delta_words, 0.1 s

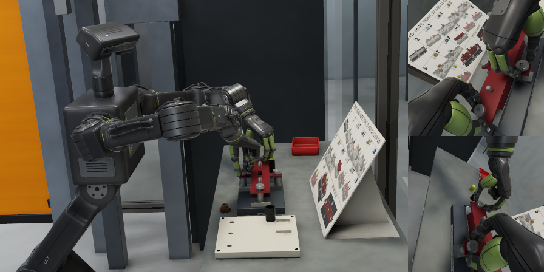R 78 614 1693, 0 100 0, 62 0 79, 27, tips 15 26 124, 24 67 125, 7 68 126, -10 40 64, -22 39 59. L 142 613 1813, 0 100 1, -75 -1 66, 27, tips 14 -26 124, 24 -68 125, 6 -68 125, -10 -40 64, -22 -39 56. Base. Camera 703, -2 28 96, 100 7 0

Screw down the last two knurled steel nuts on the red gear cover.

R right 2 ccw 16 close 6t500505500i500496500m500494500r500501502l500500500 L up 1 ccw 16 close 6t501497500i500507500m500505500r500500501l501500503 B500500500
